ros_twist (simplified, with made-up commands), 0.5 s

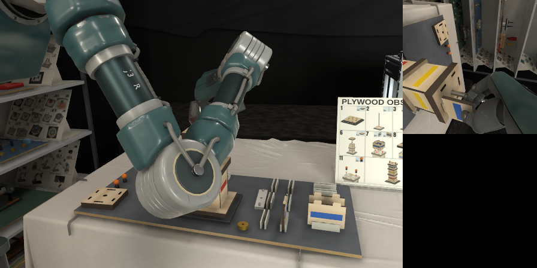R 419 -284 312, 75 3 -66, -6 100 -3, 2, tips 15 37 124, 24 54 125, 7 53 125, -10 43 56, -22 42 51. Base. Camera -378 -527 498, 90 33 -29, 33 -94 -5

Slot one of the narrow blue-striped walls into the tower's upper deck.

twist: {linear: {x: 0.000, y: 0.000, z: -0.015}, angular: {x: 0.00, y: 0.00, z: 0.00}}
gripper: {position: 0.000}
thumb: {thumb_x: 0.000, thumb_y: 0.000, thumb_z: 0.000}
index: {index_x: 0.000, index_y: 0.000, index_z: 0.000}
middle: {middle_x: 0.000, middle_y: 0.000, middle_z: 0.000}
ring: {ring_x: 0.000, ring_y: 0.000, ring_z: 0.000}
little: {little_x: 0.000, little_y: 0.000, little_z: 0.000}
cmd_vel: {linear: {x: 0.000, y: 0.000}, angular: {z: 0.000}}
